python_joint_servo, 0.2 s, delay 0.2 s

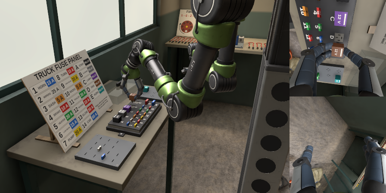R joints 57 -6 114 -6 -109 -9, 299 -581 2, 34 -52 -78, 55 -57 61, 126, tips 0 -75 146, 12 74 147, -12 74 147. L joints -42 14 105 -22 -90 -145, 468 -77 80, -7 0 -100, 100 -1 -7, 22, tips 0 20 144, 12 -19 146, -12 -20 146. Torso joints 608. Base. Camera 12 938 572, 33 -85 -41, -93 -36 0
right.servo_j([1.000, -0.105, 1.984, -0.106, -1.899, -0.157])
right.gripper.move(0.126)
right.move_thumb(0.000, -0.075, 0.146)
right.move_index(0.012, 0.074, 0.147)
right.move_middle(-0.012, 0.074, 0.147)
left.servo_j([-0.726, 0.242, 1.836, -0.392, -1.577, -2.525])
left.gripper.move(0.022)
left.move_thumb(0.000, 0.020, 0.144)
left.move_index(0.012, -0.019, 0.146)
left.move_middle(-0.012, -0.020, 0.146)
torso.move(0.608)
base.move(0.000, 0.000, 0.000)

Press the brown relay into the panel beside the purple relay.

left.servo_j([-0.696, 0.203, 1.847, -0.380, -1.552, -2.545])
left.gripper.move(0.007)
left.move_thumb(0.000, -0.002, 0.134)
left.move_index(0.012, -0.001, 0.139)
left.move_middle(-0.012, -0.002, 0.139)
